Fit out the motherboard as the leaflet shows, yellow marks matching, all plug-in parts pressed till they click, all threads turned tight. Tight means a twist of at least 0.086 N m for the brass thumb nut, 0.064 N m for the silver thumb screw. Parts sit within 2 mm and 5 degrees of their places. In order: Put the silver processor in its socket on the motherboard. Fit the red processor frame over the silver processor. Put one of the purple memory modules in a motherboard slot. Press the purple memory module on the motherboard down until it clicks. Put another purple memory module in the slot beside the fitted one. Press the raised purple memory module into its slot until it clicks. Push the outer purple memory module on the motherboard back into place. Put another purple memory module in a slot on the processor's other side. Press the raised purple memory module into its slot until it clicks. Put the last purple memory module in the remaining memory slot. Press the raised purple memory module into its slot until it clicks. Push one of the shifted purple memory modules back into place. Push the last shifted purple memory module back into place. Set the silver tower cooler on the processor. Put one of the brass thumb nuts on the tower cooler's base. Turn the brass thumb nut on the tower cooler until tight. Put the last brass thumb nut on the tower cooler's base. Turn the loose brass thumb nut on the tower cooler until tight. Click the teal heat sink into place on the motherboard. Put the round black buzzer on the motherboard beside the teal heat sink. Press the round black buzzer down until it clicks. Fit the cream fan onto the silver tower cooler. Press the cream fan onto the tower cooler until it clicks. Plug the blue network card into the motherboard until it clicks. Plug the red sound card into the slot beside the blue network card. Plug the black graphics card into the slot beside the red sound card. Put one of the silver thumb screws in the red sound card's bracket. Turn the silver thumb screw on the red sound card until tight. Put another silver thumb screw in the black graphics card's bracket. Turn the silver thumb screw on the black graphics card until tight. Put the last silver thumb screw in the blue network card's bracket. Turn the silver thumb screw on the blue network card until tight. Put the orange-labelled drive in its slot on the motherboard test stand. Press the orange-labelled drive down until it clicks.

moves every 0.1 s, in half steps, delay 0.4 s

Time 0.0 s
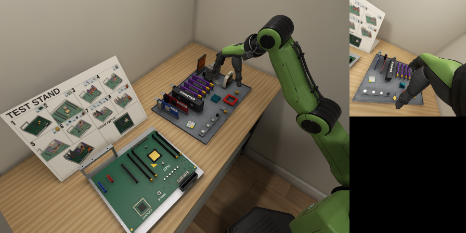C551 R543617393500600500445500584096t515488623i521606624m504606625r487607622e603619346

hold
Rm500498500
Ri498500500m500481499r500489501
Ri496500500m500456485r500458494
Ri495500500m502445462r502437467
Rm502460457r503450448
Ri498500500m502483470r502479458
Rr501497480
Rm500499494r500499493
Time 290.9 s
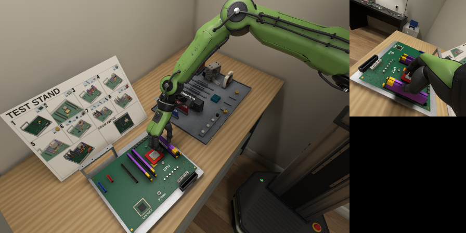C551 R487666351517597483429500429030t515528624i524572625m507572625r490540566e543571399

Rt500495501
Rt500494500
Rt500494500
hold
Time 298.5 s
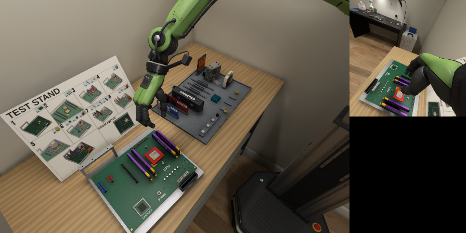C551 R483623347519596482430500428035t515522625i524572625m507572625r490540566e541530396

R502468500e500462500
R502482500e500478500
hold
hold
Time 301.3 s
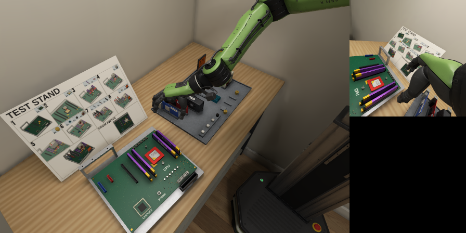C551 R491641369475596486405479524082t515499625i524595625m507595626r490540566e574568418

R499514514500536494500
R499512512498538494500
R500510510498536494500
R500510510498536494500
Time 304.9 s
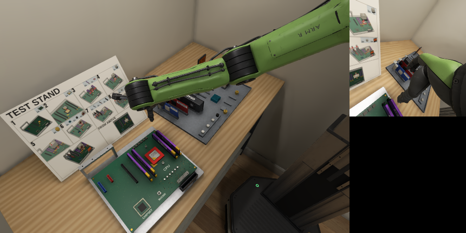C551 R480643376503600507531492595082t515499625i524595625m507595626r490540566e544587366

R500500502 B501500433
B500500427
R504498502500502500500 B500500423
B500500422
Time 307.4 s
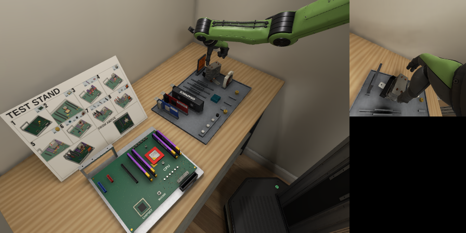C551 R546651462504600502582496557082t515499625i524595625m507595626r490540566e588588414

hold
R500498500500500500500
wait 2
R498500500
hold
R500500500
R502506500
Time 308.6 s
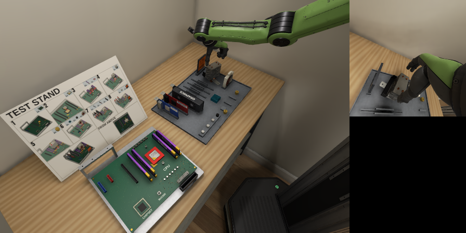C551 R546651462503600502582496557082t515499625i524595625m507595626r490540566e588588414

R500526500500500504500
R500512500
R502508500
R500504500
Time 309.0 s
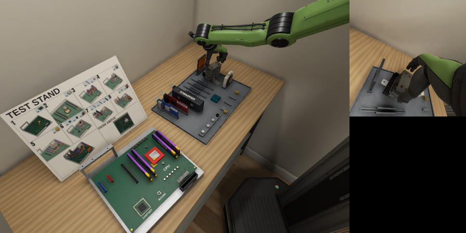C551 R546659462501600500582499557082t515499625i524595625m507595626r490540566e586588413

R498502500500500500500
hold
hold
Rt500503500i500495500m500495500
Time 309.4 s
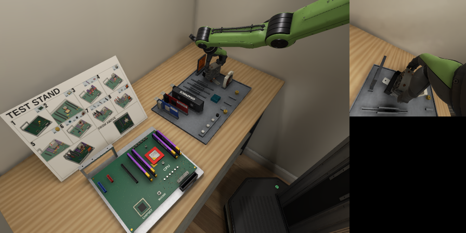C551 R546661463499600500582500557082t515499625i524595625m507595626r490540566e586588412

hold
Rt500503500i500495500m500495500
Rt500503500i500495500m500495500
Rt500503500i500495500m500495500
Rt500503500i500495500m500495500
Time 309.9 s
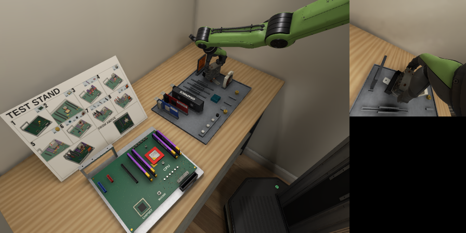C551 R546661463499600500582501557080t515499625i524594625m507594626r490540566e585588412

Rt500503500i500499500m500499500
Rt500504500i500498500m500498499
Rt501515500i499493500m500493499r500500497
Rt501524499i499487500m499488498
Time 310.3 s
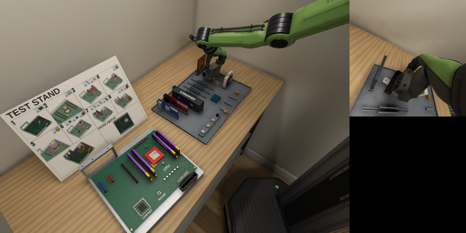C551 R546661463499600500582501557069t515503625i524587625m507587626r490540566e585588412

Rt501525498i499486499m499487498r500500497
Rt501526497i499485499m500486498r500500497
Rr500500497
Rr500500497
Rr500501497
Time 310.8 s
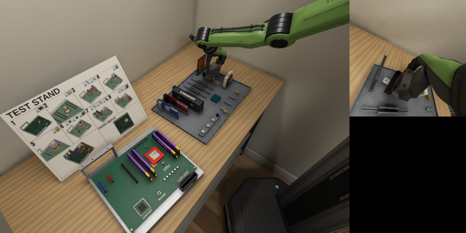C551 R546662463499600500582501557065t515506625i523586626m506586625r490540563e585588412

R500494498
R500482498e500482500
R500466500i499486499r500501498e498464500
R500458500e496456500
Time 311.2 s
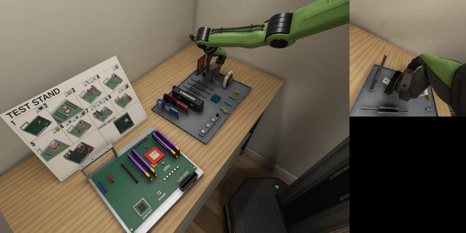C551 R546662463499600500582501557064t515506625i524585625m507585625r490540560e585588412

R500466498e498468500
Rr500501499e498484500
hold
hold
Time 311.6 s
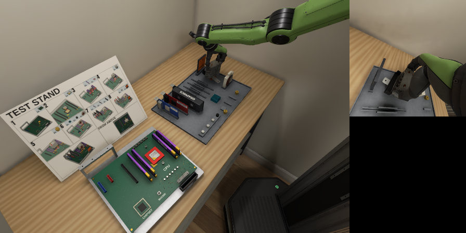C551 R546657463499600500582501557064t515506625i524585625m507585625r490542557e585585412

hold
hold
R500454500502500496500
R498414500506500492500
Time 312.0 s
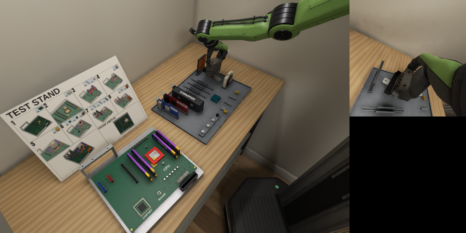C551 R546654462499600500582501557064t515506625i524585625m507585625r490543556e585581412

R498396500508498492500
R502404498508494496500
R502420500514488503500
R502442502518482507500
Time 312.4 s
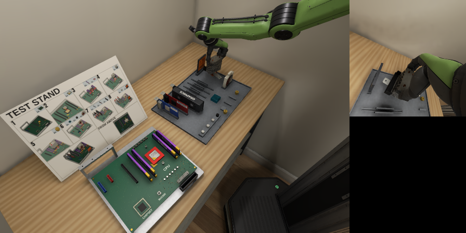C551 R545648463501600501582498557064t515506625i524585625m507585625r490543556e586581413

R507460516520476509500
R508472534520474509500
R509482555520472509500
R507486568520470507500
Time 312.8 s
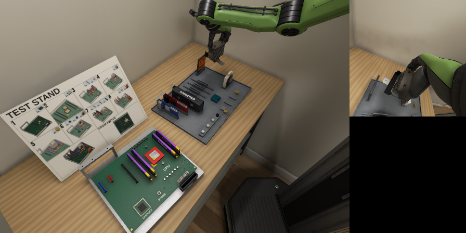C551 R545630463502599511578492562064t515506625i524585625m507585625r490543556e593581418

R505486568518470505500
R503484564518468503500
R501484558516468503500
R500486550516468501500
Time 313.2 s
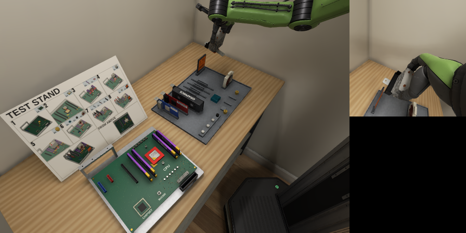C551 R547625472492597524565487575064t515506625i524585625m507585625r490543556e605580424

R496486544514466501500
R492486540512466499500
R490486534510466498500
R489488527510466498500
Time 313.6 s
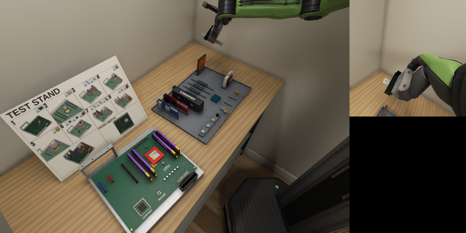C551 R547622486483593533547478585064t515505625i524585626m507585625r490543556e614574431

R489488521508464496500
R489490517508464496500
R489492514506464496500t503527498i499487499m499487498
R490494510504464496500
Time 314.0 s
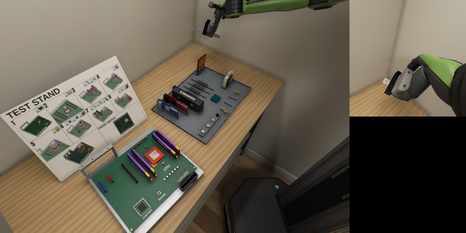C551 R545620495476590536524469592064t514505625i524585626m507585625r490543556e620568436

R488496503504464494500
R488498499502466494500
R490500496502466494500
R492500494502464492500
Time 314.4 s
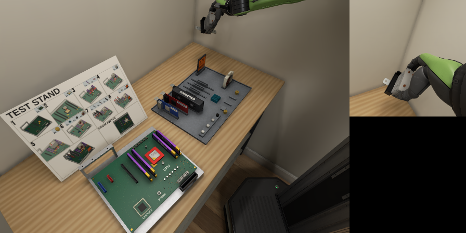C551 R542618498469589534498464593064t515505625i523585626m506585625r490543556e625561440

R494502490500464492500
R497504486498466492500
R499504484498466492500
R501504480498464492500t500527497
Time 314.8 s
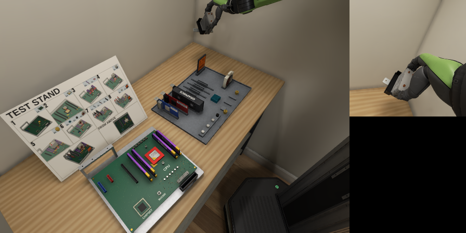C551 R539618498465589528476462589064t516505625i523585626m506585625r490543556e627554443

R503506478496464492500
R505508476494466492500
R509508474494466492500
R511508473494466490500
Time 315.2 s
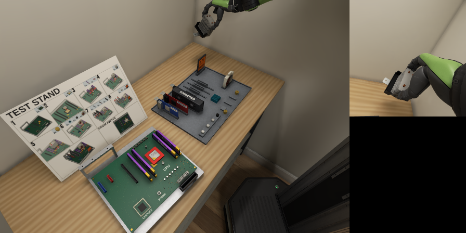C551 R539620495465592517448465578064t516505625i523585625m506585625r490543556e628548445

R513506471494466490500
R518506469492466490500
R522506467490466492500
R524506465490468492500
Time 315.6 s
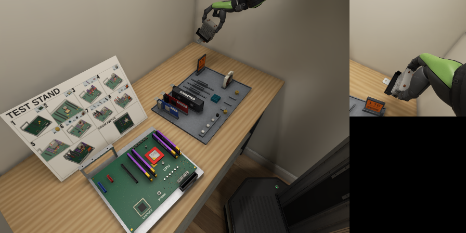C551 R540622489468595505428472563064t515505625i523585626m506585625r490543556e628542447

R528504467488468489500
R530502467489468487500
R532500465487468487500
R534498466486468489500
